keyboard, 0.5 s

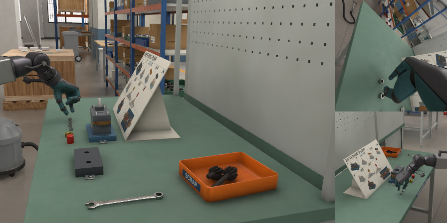R -373 343 1245, 24 97 -9, 36 -1 93, 7, tips 15 29 122, 15 65 123, 6 36 86, -9 31 78, -18 32 70. Base. Camera 388, 1 26 97, 100 -3 0

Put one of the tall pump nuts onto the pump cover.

> a3 f20 w7 e25 z2
